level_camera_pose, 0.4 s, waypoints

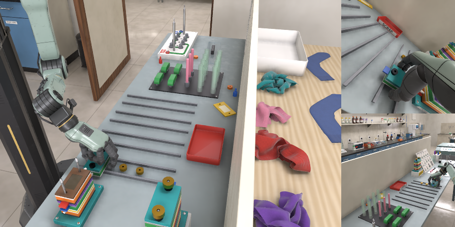R -252 705 691, 1 100 -4, 97 -2 -25, 66, tips 20 14 149, 31 98 150, 8 98 150, -13 49 79. Base. Camera 731, -1 59 81, 100 1 0
R437676423501600496597498475066t500500500i500500500m500500500r500500500 B500500500

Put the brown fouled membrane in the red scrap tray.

R437642414502600497597498475066
